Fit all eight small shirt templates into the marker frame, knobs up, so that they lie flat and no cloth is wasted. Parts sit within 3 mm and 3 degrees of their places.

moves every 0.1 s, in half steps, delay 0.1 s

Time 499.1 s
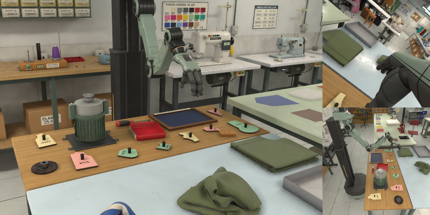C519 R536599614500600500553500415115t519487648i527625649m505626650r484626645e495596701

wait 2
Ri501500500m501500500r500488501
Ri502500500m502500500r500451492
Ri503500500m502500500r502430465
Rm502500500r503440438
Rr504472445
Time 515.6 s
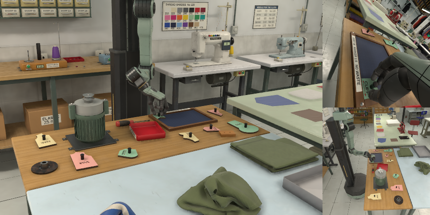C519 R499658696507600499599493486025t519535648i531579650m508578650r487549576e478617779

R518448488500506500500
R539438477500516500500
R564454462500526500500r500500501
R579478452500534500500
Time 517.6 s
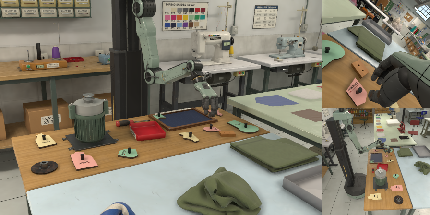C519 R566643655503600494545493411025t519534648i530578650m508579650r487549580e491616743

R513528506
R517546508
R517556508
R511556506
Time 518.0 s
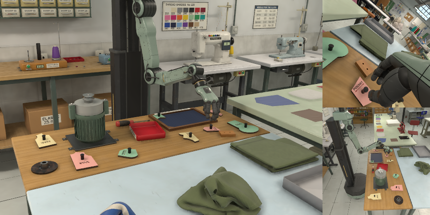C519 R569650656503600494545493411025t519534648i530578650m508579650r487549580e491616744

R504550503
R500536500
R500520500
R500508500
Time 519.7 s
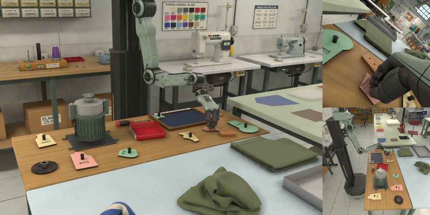C519 R570660657503600494545493411006t519540649i531564650m508566651r487549580e490616746

Rt501505499i500499500m500501499
Rr500500496
Rt500503499m500499499r500501497
Rt500503499i499497499m500497499
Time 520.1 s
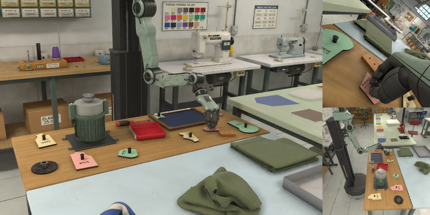C519 R570660657503600494546493411006t520542648i531565650m508568650r487549575e490616746

R500498500
R500486500
R498472502500502500500
R492448503500506500500
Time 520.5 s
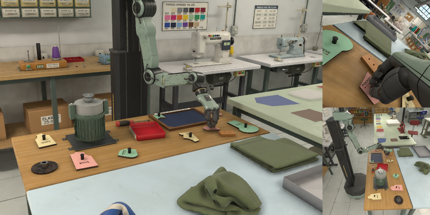C519 R570658657503600494545493411005t519541648i531564650m508567650r487550574e490616746

R481434508500512500500
R449444521500530500500t500505499r500500499
R417468535500548500500
R402486541500556500500r500500498
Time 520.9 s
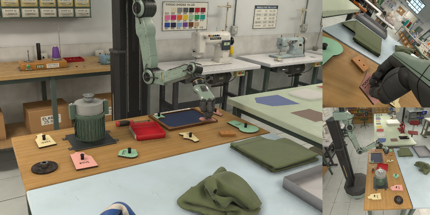C519 R562647660502600493530493405005t519542648i531564650m508567650r487550573e489617747

R400496541500558502500t501505499
R400502541502558502500
R400502541502558502500
R400502539500558502500
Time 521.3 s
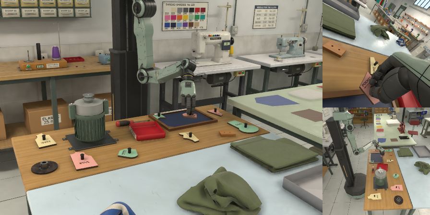C519 R540646669500600493487493401005t519542649i531564650m508567650r487550572e479618757

R400502541500558502500
R400502541502558502500
R402506539502556502500
R423528530502546502500
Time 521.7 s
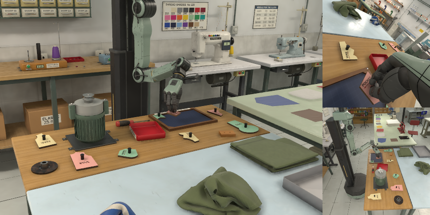C519 R518646678497600493447493416005t519542649i531564650m508567650r487550572e472619764

R451548520501530504500
R475546509501514504500
R494532503
R500516502
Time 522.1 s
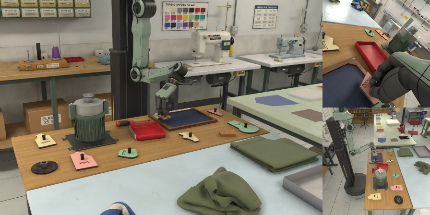C519 R508654682495600494432492427005t519542649i531564650m508567650r487550572e468618767

hold
R500500500
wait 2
R500502500
R502506502
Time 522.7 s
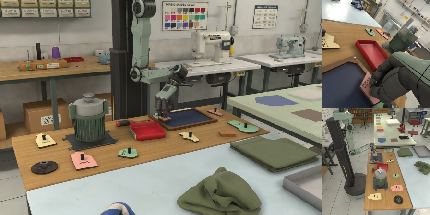C519 R508656682495600495432492427005t519542649i531564650m508567650r487550572e468618768

R502506502
R500506500
R500508500
R500508502
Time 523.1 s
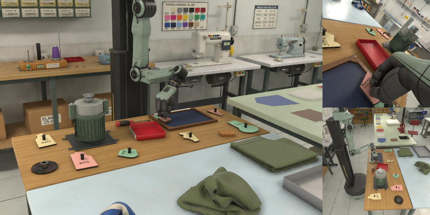C519 R509657682495600495432492427005t519542649i531564650m508567650r487550572e467618768

R496506501500500498500
R494504503
R494504503
R496504501
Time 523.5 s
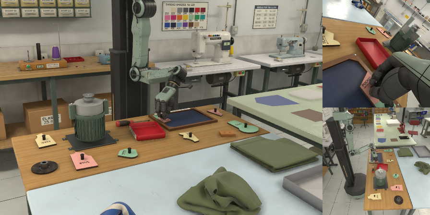C519 R508659683495600495432493427005t519542649i531564650m508567650r487550572e467618769

hold
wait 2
Rt500503500i500499500m500499500
R500498500t499500500i500499500m500499500
Rt500499500i500501500m500501500
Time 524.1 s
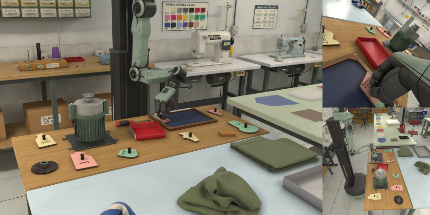C519 R508659683496600495432493427005t520542649i531564650m508568650r487550572e466618769

hold
Rt500499500i500502500m500502500
Rt500499500
Rt500495500i500506500m500505500
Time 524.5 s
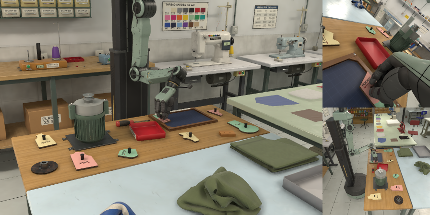C519 R508659683495600495432493427008t519540649i531566650m508569650r487550572e466618769

Rt500492500i500512500m500508500r500499504
Rm500508500r500499506
Rt500497500r500499506
R500490500t500501500r500500504
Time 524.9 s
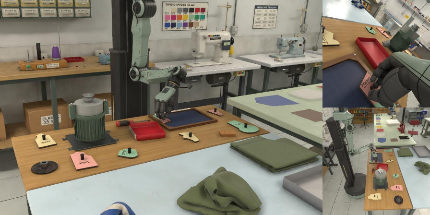C519 R508659683495600495432493427024t519533649i531576650m508576650r487549575e466618769

R500472500t500501500
R494452485
R485436464r500500501
R470446435500502500500
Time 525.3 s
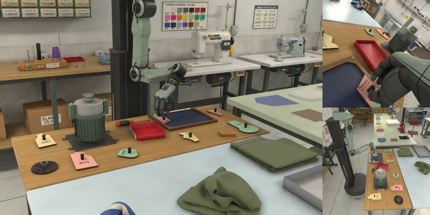C519 R507653681496600495432493427026t519534649i531578650m508578650r487549579e467618768

R460472408500504502500
R454492391500504502500
R451496384
R449496384498504502500
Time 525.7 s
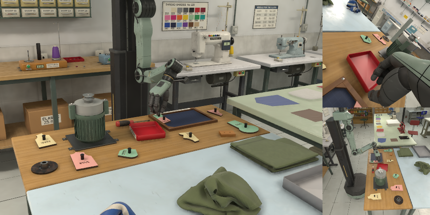C519 R499645663495600496430494428026t519534649i531578650m508578650r487549580e476619759

R449496384
R449498384498502502500
R449498384498504500500
R451496384
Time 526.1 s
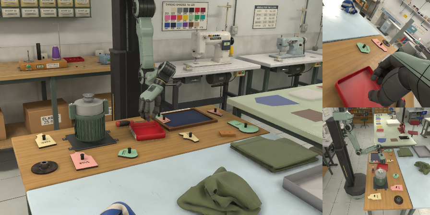C519 R488644638495600496429494430026t519534649i531578650m508578650r487549580e482616741

R451496382498502502500
R451498384498504502500
R451498384
R452496389496502499500
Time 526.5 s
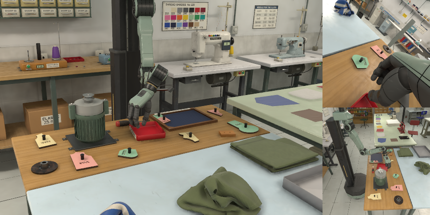C519 R476644612495600497427494432026t519534649i531578650m508578650r487549580e483610720

R455496395496504499500
R463498412
R474498436
R485500462
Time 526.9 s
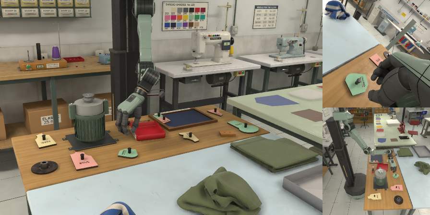C519 R466643589495600496425494434026t519534649i531578650m508579650r487549580e481598700

R496500483
hold
hold
hold
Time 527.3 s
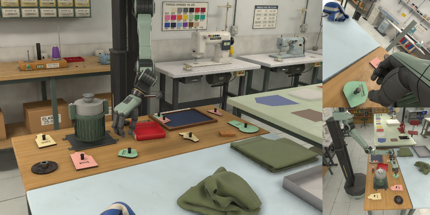C519 R464643584495600495426493434026t519534649i531578650m508579650r487549580e480595696

hold
hold
R502502500
hold
hold
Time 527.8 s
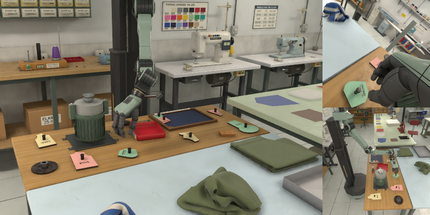C519 R464643584495600495426493434026t519534649i531578650m508579650r487549580e480595696

hold
R505512495
R512526487
R517544482
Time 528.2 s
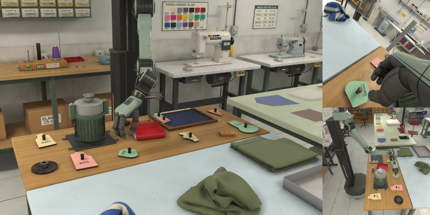C519 R465645583495600495426493434026t519534649i531578650m508579650r487549580e480595696

R517554480
R512556487
R505550495500500500500
R500534500
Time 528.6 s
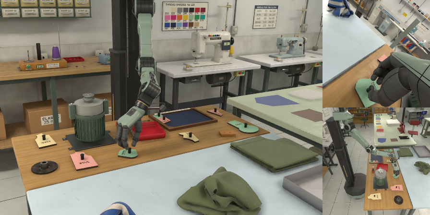C519 R468656580495600496426493434026t519534649i531578650m508579650r487549580e482591692

R500520502
R500508500
hold
hold
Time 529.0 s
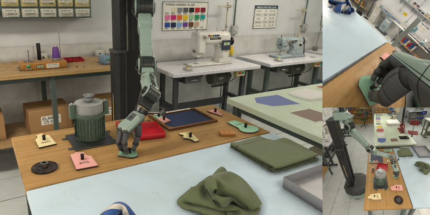C519 R468660580495600495426493434026t519534649i531578650m508579650r487549580e482590691

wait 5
Rt500504500i500495500m500496500
Rt500506500i500493500m500494500
Rt500506500i500493500
Rt500505500i500493500m500494500
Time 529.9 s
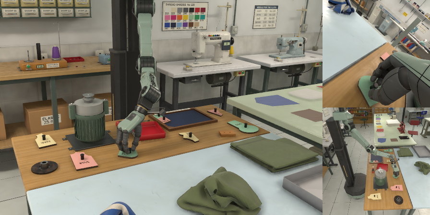C519 R468660580495600495426493434017t519538649i531573651m508574650r487549580e482590691

Rt500505500i500493500m500494500
Rt500505500i499493500m500494500
Rt500505500i499493499m500494500
Rt500503499i499496499m500498499
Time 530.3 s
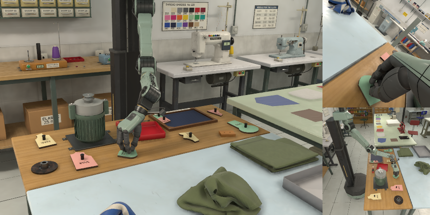C519 R468660580495600495426493434006t519542649i531566651m508568651r487549580e482590691

Rt501507498i499496498m500498498r500500498
Rt501507497r500500496
hold
Rr500500496
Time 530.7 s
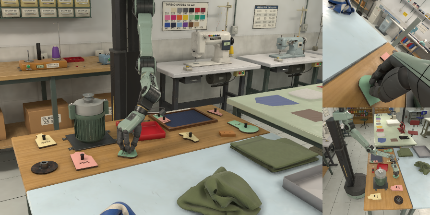C519 R468660580495600495426493434005t519543649i531565651m509568650r487549577e482590691

hold
Rr500500497
hold
R500492500r500501498
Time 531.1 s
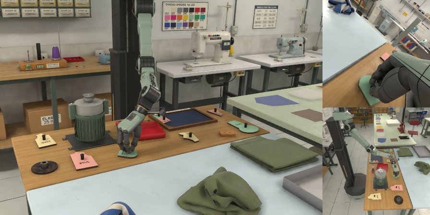C519 R468660580495600495426493434005t519543648i531565650m509568650r487549573e482590691

R500478500
R501458504500498500500
R505436511500494500500
R513438526500484500500
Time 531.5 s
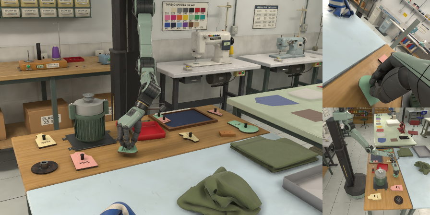C519 R468654581495600495426493433005t519543648i531565650m509568650r487550572e482591692

R525462542500472500500
R529484552502464500500
R534492561500458500500
R539496572500452500500
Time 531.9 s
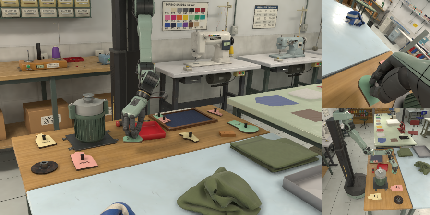C519 R474646590496600494443493418005t519543648i531565650m509568650r487550572e481601704

R544500580502446500500
R547500583502442500500
R549502585500442498500
R549504585500442498500
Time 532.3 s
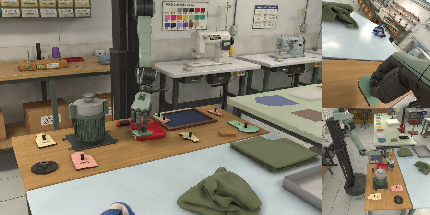C519 R484645607498600493480492402005t519543648i531565650m509568650r487550572e479611723

R547502585502440498500
R547502585502440498500
R547502585502442498500
R547502585502442498500
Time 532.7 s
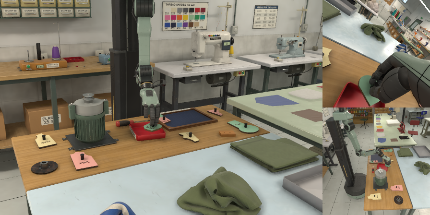C519 R494645626501600493524492403005t519543648i531565650m509568650r487550572e476616739

R549502585502440498500
R549502585502440498500
R547502583502440498500
R547502585502440498500
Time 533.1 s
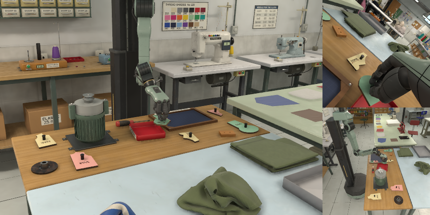C519 R505646645504600494564493423005t519543648i531565650m509568650r487550572e475618749

R549502585502442498500
R549502585502442498500
R544512577502446498500
R535534557502458498500
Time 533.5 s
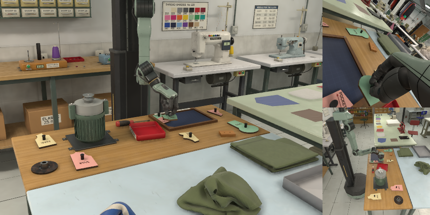C519 R515646663506600496590493458005t519543648i531565650m509568650r487550572e475618755

R522550535502474498500
R510544515
R501528504502498500500
R500512502
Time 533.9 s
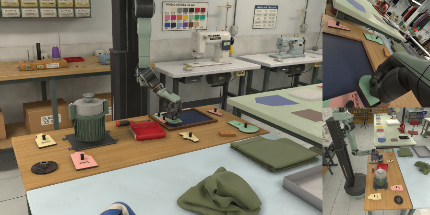C519 R519655670507600497596493473005t519543648i531565650m509568650r487550572e475619758

hold
R500500500
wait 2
R500504498
R500506498
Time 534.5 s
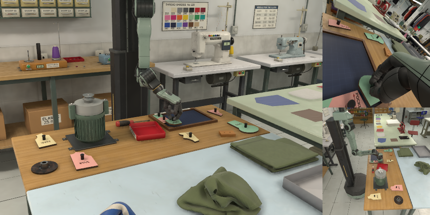C519 R519656670507600498596493473005t519543648i531565650m509568650r487550572e475619758

R500506500
R500506500
R500508500
R498506500
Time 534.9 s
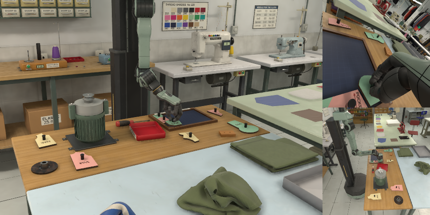C519 R519657670507600498596493473005t519543648i531565650m509568650r487550572e475619758

R496504497
R495502495
R493502495
R493502495
